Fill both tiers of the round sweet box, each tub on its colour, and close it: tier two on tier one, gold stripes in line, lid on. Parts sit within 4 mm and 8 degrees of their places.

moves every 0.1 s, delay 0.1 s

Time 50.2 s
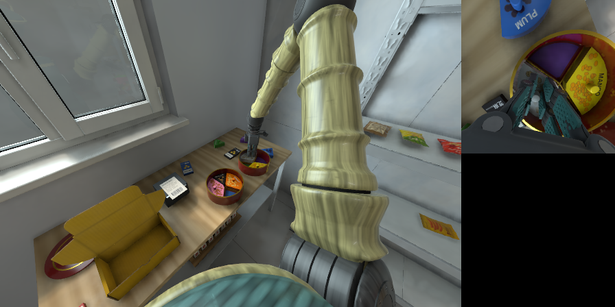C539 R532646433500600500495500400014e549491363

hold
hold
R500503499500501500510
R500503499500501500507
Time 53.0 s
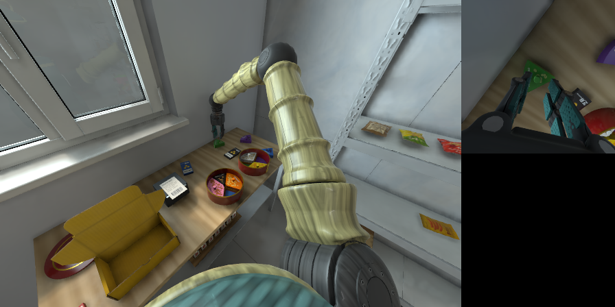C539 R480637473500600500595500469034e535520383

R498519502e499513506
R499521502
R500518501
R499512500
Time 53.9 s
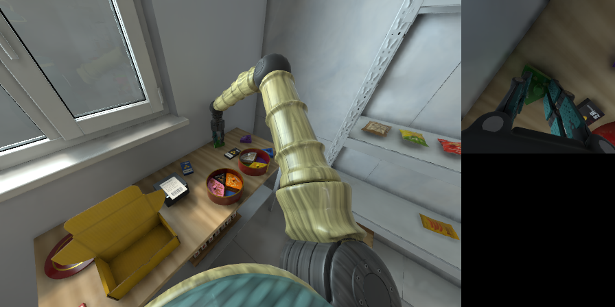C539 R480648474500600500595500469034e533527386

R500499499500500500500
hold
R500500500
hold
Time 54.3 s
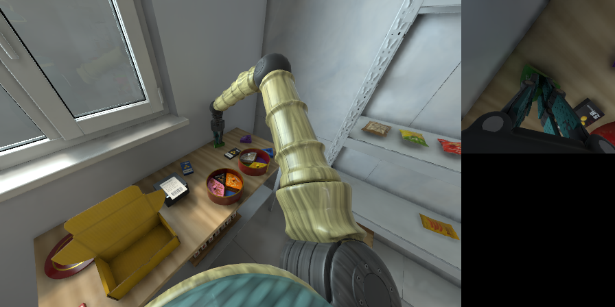C539 R480648474500600500595500469011e533527386

hold
hold
R500490499
R500478499
R502463495500499500500
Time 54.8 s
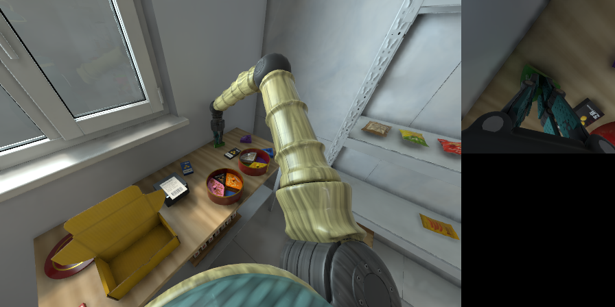C539 R480648474500600500595500469011e533526386

R508456489500498500500e517471487
R520465474500496500500e531466483
R532481460500493500500e540466480
R537493453499492500500e544469478
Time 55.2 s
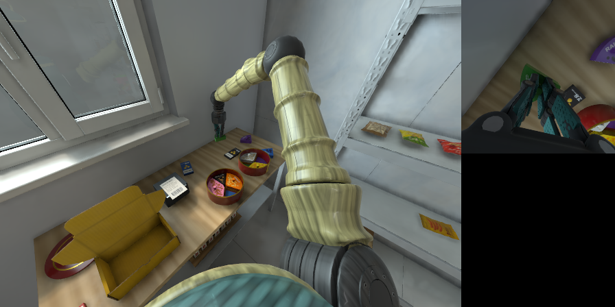C539 R484631469500600501596500472011e541514380

R538496452499491499500e543473478
R538498451499491499500e543476477
R538498451499491499500e542478476
R539499451499491500500
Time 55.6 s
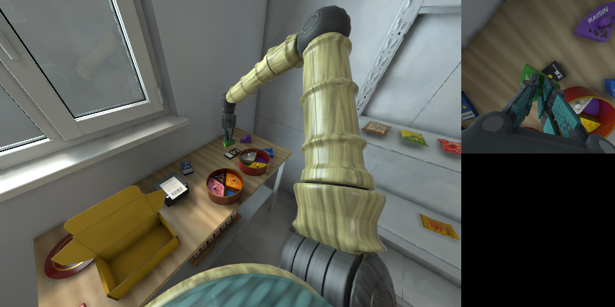C539 R500629448500600501599500484011e560501370

R538499451499492500500
R536500453499492499500e535484473
R532499459499492499500e532488475
R525500469499494499500e524492481
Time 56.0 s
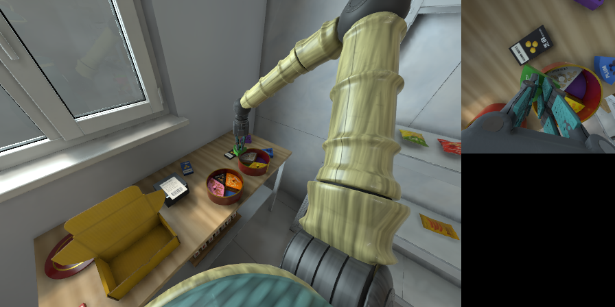C539 R516629428499600501600501497011e577493359

R517500479499497499500e515494488
R508500490
R502500497500499500500
hold
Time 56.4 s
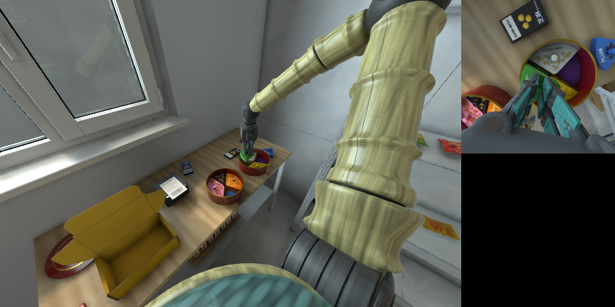C539 R523629419500600500600500503010e584491353

R500500500500500500500
hold
hold
R499510499
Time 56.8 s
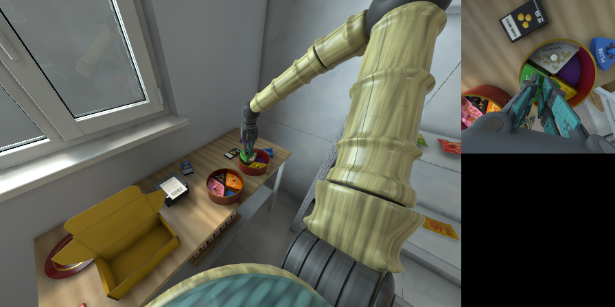C539 R524629418500600500600500503010e585491353

R499521499500501500500
R497529499
R496530499e489512516
R497525499e491512514
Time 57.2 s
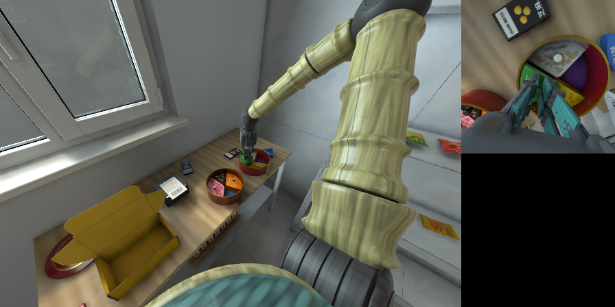C539 R523639418500600500600500502010e581493357

R498518499e493508510
R499513499e494507508
R499511499e496505506
R500507499e498504504
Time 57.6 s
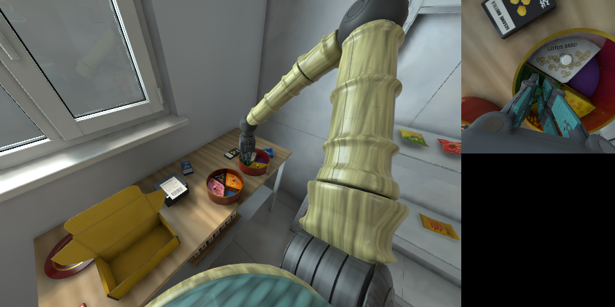C539 R522647418500600500600500502010e578497362

Re499502502
hold
hold
R500503499500500500511
hold
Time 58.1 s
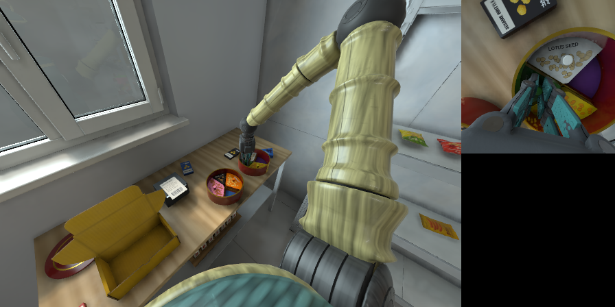C538 R522647418500600500600500502010e577498363

R500503500
R500501500
R500496500
R500487500
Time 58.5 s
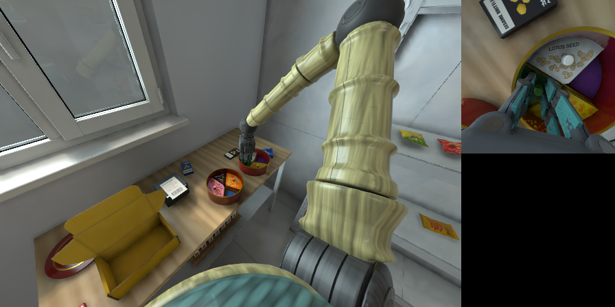C538 R522647418500600500600500502022e577498363

R500474502e511491488
R501462506500498500500e516490484
R503466521500495500505e516499492
R504483541500491500500e513517508
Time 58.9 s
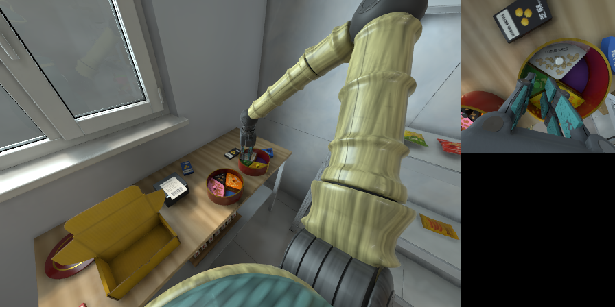C538 R523636420500600500600500505022e581494358

R506498556500489500509e509530521
R507502561500488499500e504534525
R507501560500487499503
R507501558501487500500
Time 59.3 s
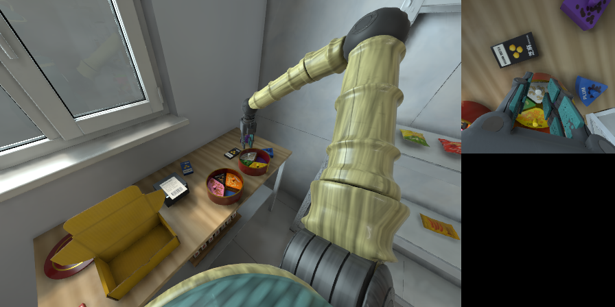C539 R525633443500600499598500521033e585504364

R507503559501488500500
R507505560501488500500
R507506558501488500500
R506506554501488500500e484535523
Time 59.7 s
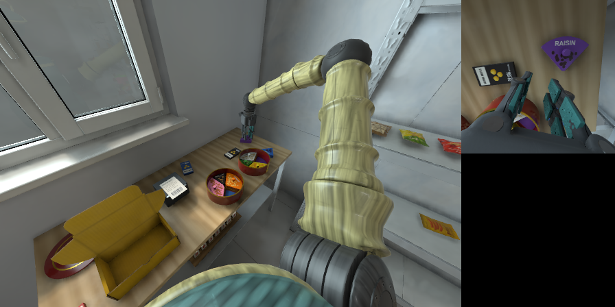C539 R528634466500600499593500536034e581518375

R505504543501491500500
R504504530501494500500
R501502518502496500500
hold
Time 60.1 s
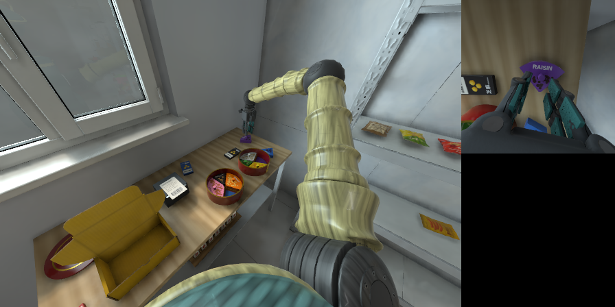C539 R531637485500600499587501549034e574531383

hold
hold
hold
R500506501
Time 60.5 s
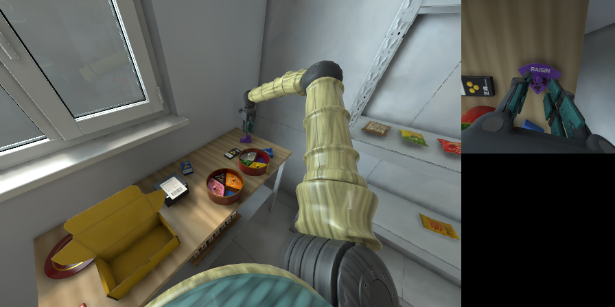C539 R530637486500600500587500550034e573531384

R500512502
R499518502
R499521501
R499518500
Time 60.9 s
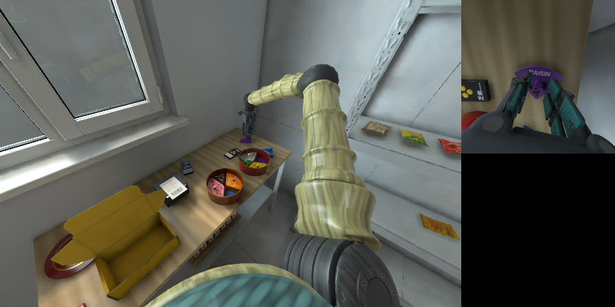C539 R530641487500600500587500550034e572534385

R500513500
R499505500
hold
hold
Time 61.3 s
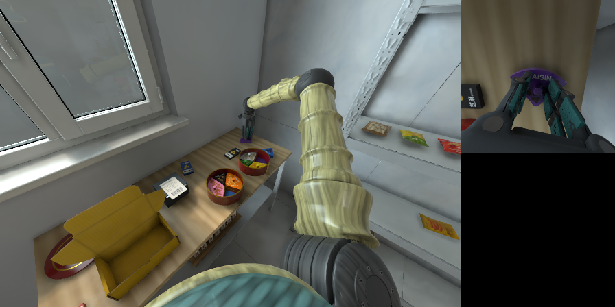C539 R530648487500600500587500550034e570537386

R500499499500500500466
R500500499
hold
hold
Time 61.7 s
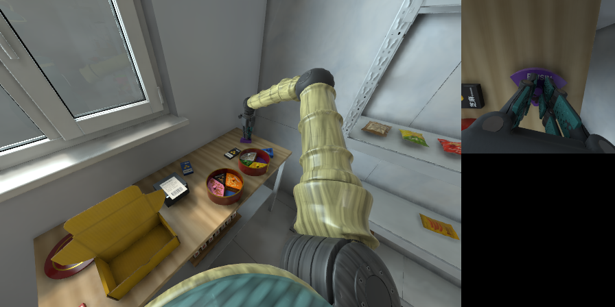C539 R530648487500600500587500550012e570537386

hold
hold
R500490499
R500479499
R500464496500503500500e509483491
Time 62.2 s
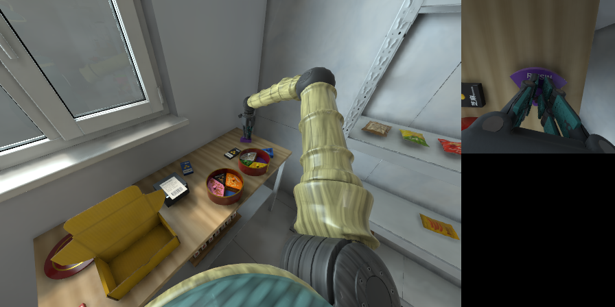C539 R530645487500600500587500550011e571536386

R502457490500508500500e513476487
R505464476500519500500e517469482
R508479464500530500500e519466478
R510491458499536500500e517466477
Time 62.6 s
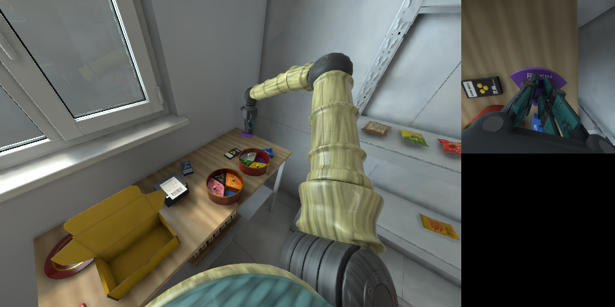C539 R532631480500600501595500531011e576526381

R511496457499537500500e513467477
R511498456499537500500e508467477
R510498456499537500500e503466477
R510497456499537500500e497465477
